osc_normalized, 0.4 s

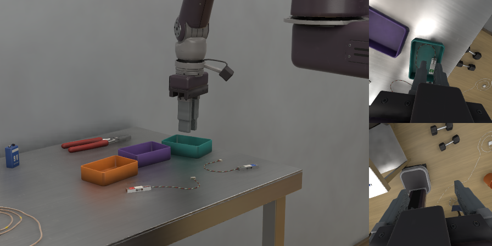R 405 -287 280, 0 0 -100, 0 -100 0, 94. L 525 119 61, 4 2 -100, 41 -91 -1, 18. Camera -595 927 404, 79 -56 -24, -58 -81 -1

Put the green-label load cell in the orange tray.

[0.000, 0.000, 0.000, 0.000, 0.000, 0.000, -1.00, 0.019, 0.016, -0.012, 0.011, -0.016, 0.007, 0.62]
